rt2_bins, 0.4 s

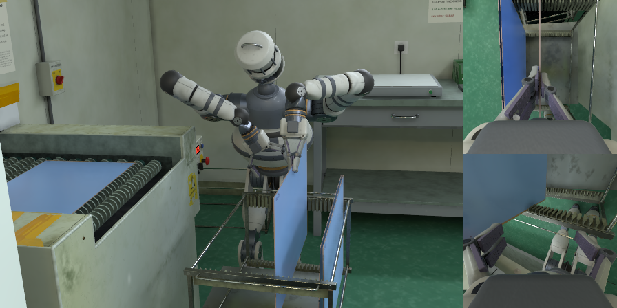R 258 53 47, -14 50 -86, -5 -87 -50, 120. L 547 156 150, 40 -1 -92, -4 -100 -1, 1. Camera 2203 349 686, -93 -22 -28, -22 98 -4

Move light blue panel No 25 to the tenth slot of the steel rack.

0 128 128 128 128 128 128 0 128 128 64 128 128 128 255
